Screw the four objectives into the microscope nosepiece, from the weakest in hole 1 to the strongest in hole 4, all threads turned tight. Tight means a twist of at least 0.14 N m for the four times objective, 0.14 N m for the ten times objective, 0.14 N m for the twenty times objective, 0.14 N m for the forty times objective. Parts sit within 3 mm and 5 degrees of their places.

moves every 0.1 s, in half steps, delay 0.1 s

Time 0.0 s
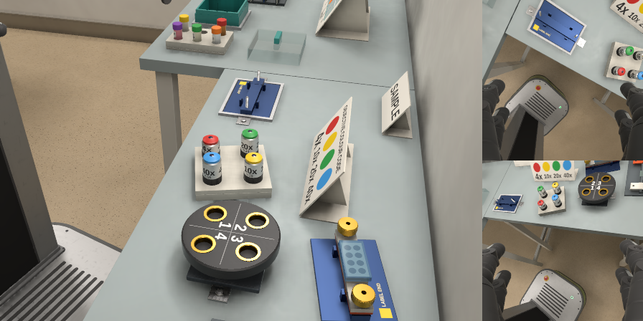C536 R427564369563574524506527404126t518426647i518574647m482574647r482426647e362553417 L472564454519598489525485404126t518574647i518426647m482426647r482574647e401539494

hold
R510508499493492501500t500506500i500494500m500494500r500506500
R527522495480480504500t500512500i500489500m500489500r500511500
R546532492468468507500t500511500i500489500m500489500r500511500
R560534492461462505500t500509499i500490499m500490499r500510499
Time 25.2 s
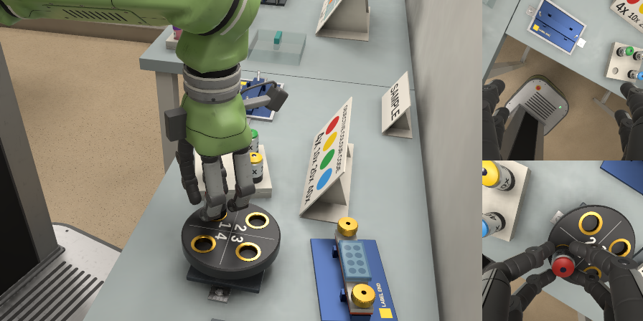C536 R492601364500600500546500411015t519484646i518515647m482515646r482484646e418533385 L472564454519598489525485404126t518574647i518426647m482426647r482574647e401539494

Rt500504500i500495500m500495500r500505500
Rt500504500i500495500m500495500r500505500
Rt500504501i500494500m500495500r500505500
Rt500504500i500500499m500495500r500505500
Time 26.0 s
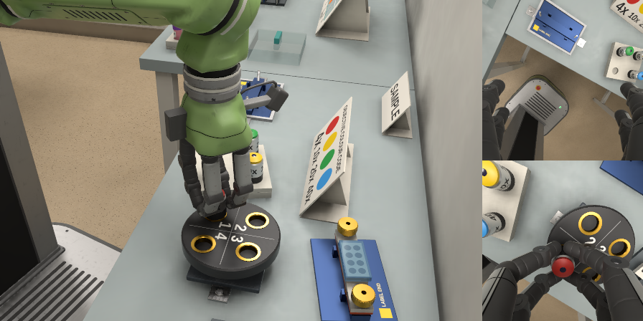C536 R492601364500600500546500411000t519493646i518507647m482506646r482494646e418533385 L472564454519598489525485404126t518574647i518426647m482426647r482574647e401539494

R497498500501512499500t500506497i500488494m500489495r500510495
R497498500501530499500i500490496m500491496r500509496
R497498500500556500500t499505498
R499498501500586500500
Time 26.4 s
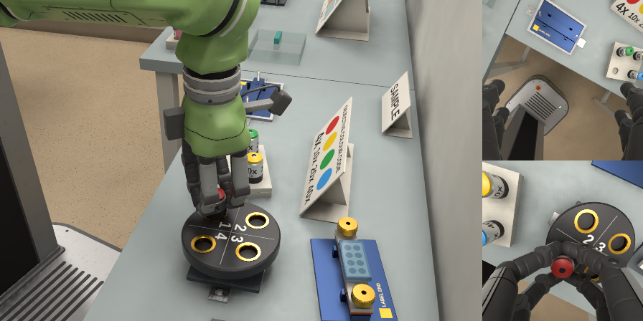C536 R492601364500600500524500403000t519493646i518506646m482506646r482494646e418533385 L472564454519598489525485404126t518574647i518426647m482426647r482574647e401539494

R499498501500604500500i500490495m500490496r500509496
R497498500500610500500t500507497i500489495m500489495r500510496
R499498501500612500500i500487494m500487494r500512495
R499498501499612499500t500508496r500513494
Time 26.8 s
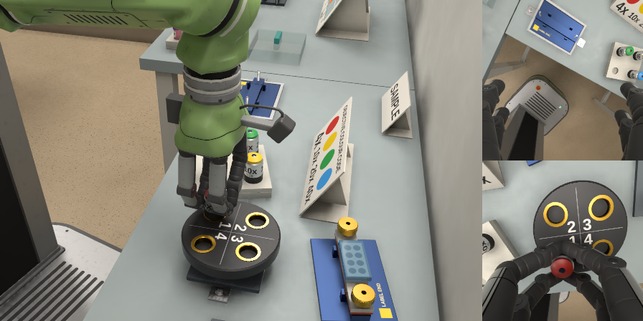C536 R492601364500600500447500415000t519493646i518505646m482506646r482494646e418535385 L472564454519598489525485404126t518574647i518426647m482426647r482574647e401539494

R499498501499612499500
R499498501500612500500
R497498500500612500500
R499498499500610500500
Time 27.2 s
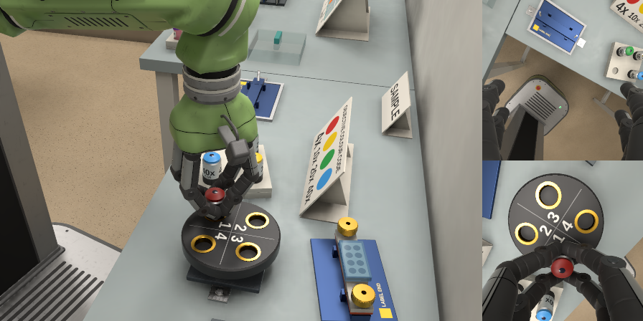C536 R492601364500600500401500483000t519494646i518505646m482506646r482494646e418537385 L472564454519598489525485404126t518574647i518426647m482426647r482574647e401539494

R500498500500610500500
R497498500500612500500
R497498500500612500500
R499498499500612500500m500487494
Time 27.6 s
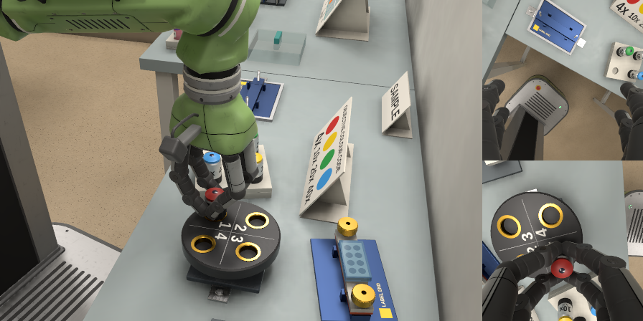C536 R492602364500600500421500562000t519494646i518505646m482506646r482494646e418539385 L472564454519598489525485404126t518574647i518426647m482426647r482574647e401539494

R499498499499612499500
R497498500499610499500
R497498500501612499500
R499498499501612499500
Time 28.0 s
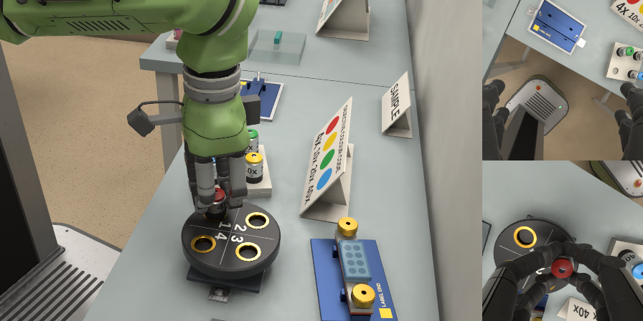C536 R492602364500600500493500600000t519494646i518505646m482506646r482494646e418540385 L472564454519598489525485404126t518574647i518426647m482426647r482574647e401539494

R499498499500610500500
R497498500500612500500
R497498500500612500500
R497498500500612500500
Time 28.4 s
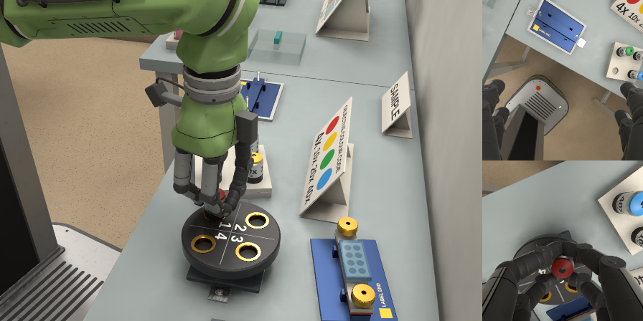C536 R492602364500600500569500572000t519494646i518505646m482506646r482495646e418541385 L472564454519598489525485404126t518574647i518426647m482426647r482574647e401539494

R497498500500612500500
R497498500501610499500
R497498500501610499500
R497498500500612500500
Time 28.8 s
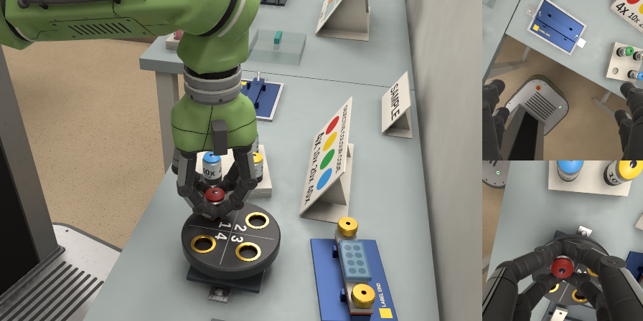C536 R492602364500600500600500497000t519494646i518505646m482506646r482495646e418542385 L472564454519598489525485404126t518574647i518426647m482426647r482574647e401539494

R497498500500612500500
R497498500500612500500
R497498500500586500500
R497498500500542500500
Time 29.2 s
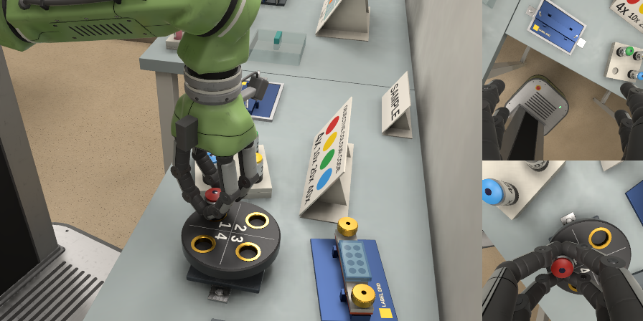C536 R492602364500600500570500428000t519494646i518505646m482506646r482494646e418543385 L472564454519598489525485404126t518574647i518426647m482426647r482574647e401539494

Rt499506497i500489495m500489495r500510495
Rt499505498i500491496m500491496r500508496
hold
Rt500504498i500493496m500492496r500507496
Rt500499499i500500498m500499498r500500498
R497496500499486499500t500493500i500507500m500507500r500493500
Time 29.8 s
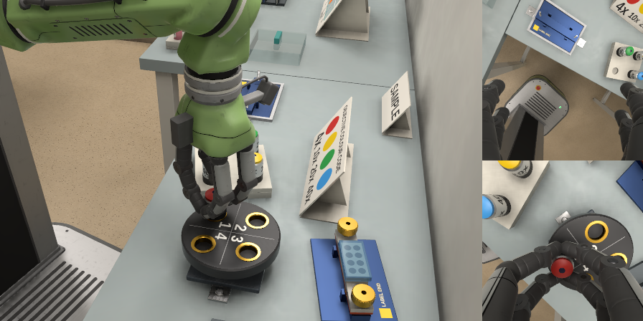C536 R492602364500600500567500425000t519493646i518506646m482506646r482494646e418543385 L472564454519598489525485404126t518574647i518426647m482426647r482574647e401539494

R497490500499464499500t499492501i500510501m500509501r500491501
R497488500500436500500t499492501i500510501m500509501r500491501
R496494501501406501500t500496501r500494501
R499500501500388500500t500499500i500502500m500502500r500498500
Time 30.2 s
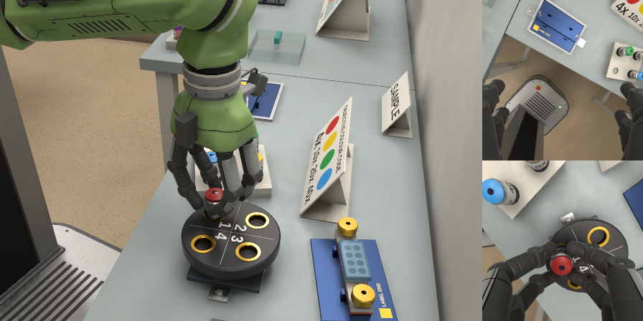C536 R492600364500600500589500454015t518484646i518515647m482515647r482485646e418542385 L472564454519598489525485404126t518574647i518426647m482426647r482574647e401539494

R499500501500382500500
R500498500500380500500i500499500r500501500
R497498500500380500500
R497498500500382500500
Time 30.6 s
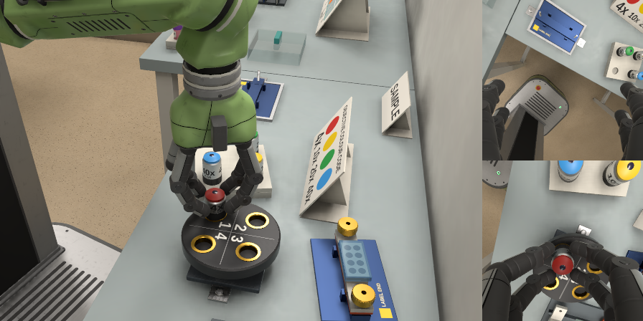C536 R492600364500600500592500539016t518484646i518516647m482516647r482484646e418541385 L472564454519598489525485404126t518574647i518426647m482426647r482574647e401539494

R497500503500382500500
R499498501500382500500
R499498501500380500500
R497498500499382499500
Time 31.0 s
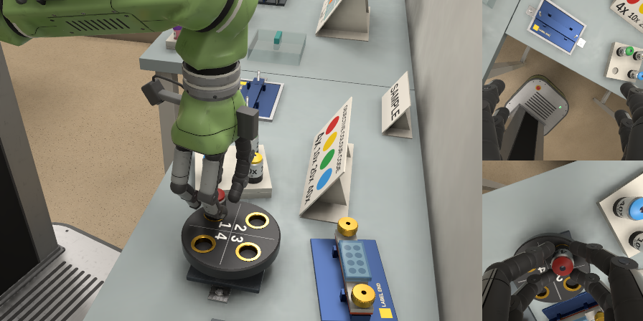C536 R492600364500600500527500596016t518484646i518516647m482516647r482485646e418540385 L472564454519598489525485404126t518574647i518426647m482426647r482574647e401539494

R497498500499380499500
R497500500499380501500
R499500501499382501500
R499498501500382500500
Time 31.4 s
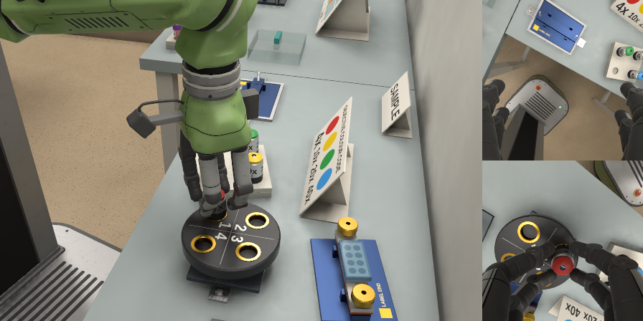C536 R492600364500600500442500581016t518484646i518516647m482516647r482485646e418539385 L472564454519598489525485404126t518574647i518426647m482426647r482574647e401539494

R497498500500380500500
R499498499500380500500
R499498501500380500500
R499498501500382500500
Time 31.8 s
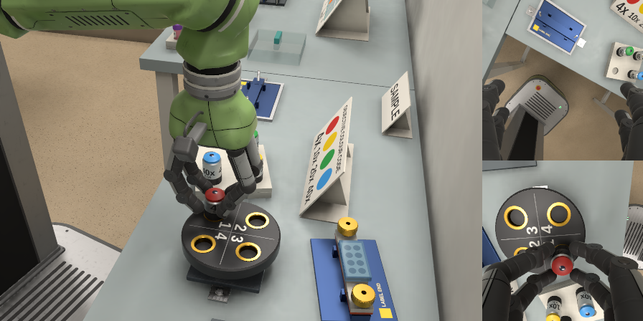C536 R492600364500600500400500505016t518484646i518516647m482516647r482485646e418537385 L472564454519598489525485404126t518574647i518426647m482426647r482574647e401539494

R497500500499382499500
R497498500499382499500
R497498500500382500500
R497500500500380500500
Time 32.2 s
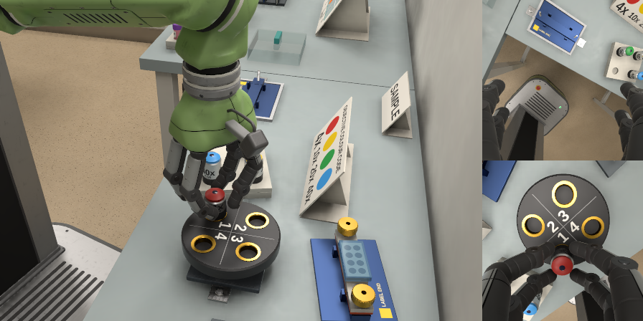C536 R492600364500600500433500426016t518484646i518516647m482516647r482485646e418536385 L472564454519598489525485404126t518574647i518426647m482426647r482574647e401539494

R500498500500382500500
R500500500500382500500
R497506500500382500500
R496508501500408500500
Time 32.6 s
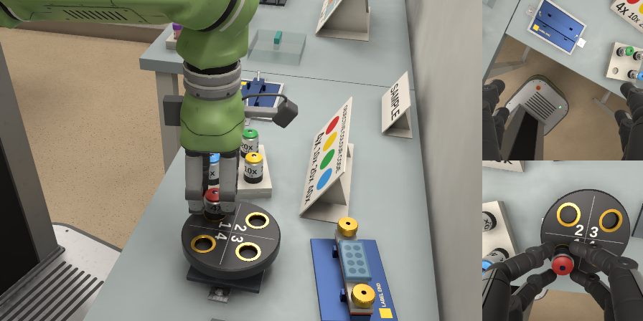C536 R492601364500600500516500401016t518484646i518516647m482516647r482485646e418534385 L472564454519598489525485404126t518574647i518426647m482426647r482574647e401539494

R499502501500454500500
hold
hold
hold
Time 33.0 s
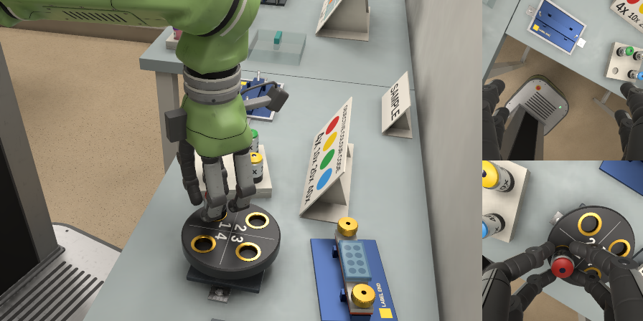C536 R492602364500600500545500411016t518484646i518516647m482516647r482485646e418533385 L472564454519598489525485404126t518574647i518426647m482426647r482574647e401539494

Rt500505500i500495500m500495500r500504500
hold
Rt500505500i500495500m500495500r500505500
Rt500505500i500495500m500495500r500505500
Rt500505500i500495500m500495500r500505500
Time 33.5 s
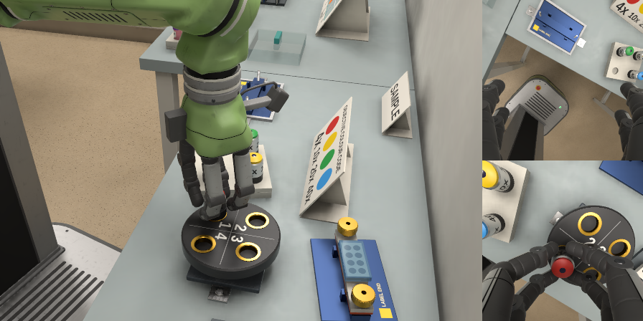C536 R492602364500600500545500411005t518489646i518511647m482511647r482489646e418533385 L472564454519598489525485404126t518574647i518426647m482426647r482574647e401539494

Rt500505500i500494500m500495500r500505500
Rt500501499i500498499m500498499r500502499
Rt500505498i500492497m500492497r500508497
Rt500509496i500487494m500487494r500513494
Rt500511496i500485493m500485494r500515494
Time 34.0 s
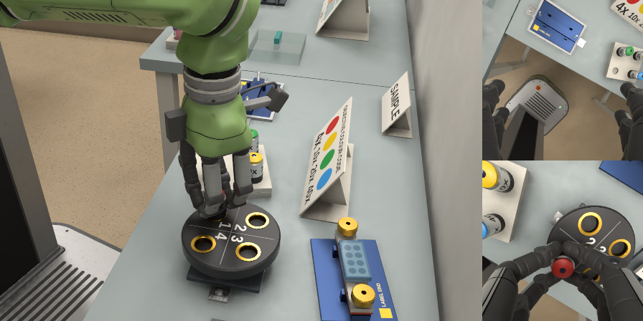C536 R492602364500600500545500411000t519494646i518507647m482507646r482493646e418533385 L472564454519598489525485404126t518574647i518426647m482426647r482574647e401539494

R497498500500510500500m500486494
R497498500500528500500r500513494
R497498500500556500500
R497498500500586500500
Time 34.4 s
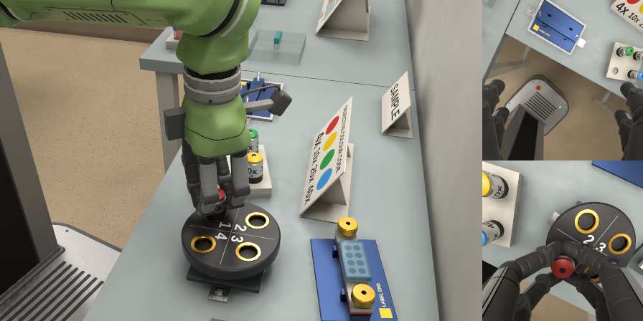C536 R492602364500600500524500403000t519495646i518506647m482506646r482494646e418534385 L472564454519598489525485404126t518574647i518426647m482426647r482574647e401539494

R497498500500604500500
R497498500500612500500
R497498500500612500500
R497498500499612499500
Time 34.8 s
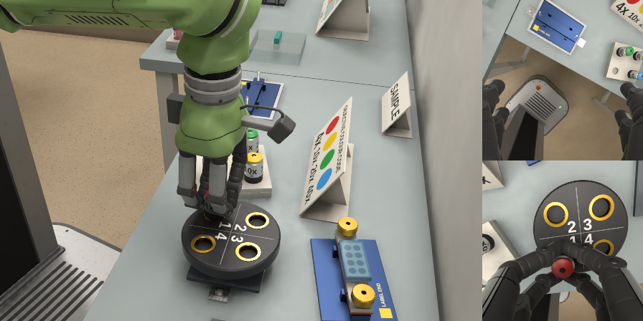C536 R492602364500600500447500415000t519495646i518506647m482506646r482494646e418536385 L472564454519598489525485404126t518574647i518426647m482426647r482574647e401539494

R497498500499612499500
R497498500500612500500
R497498500500612500500
R497498500500612500500
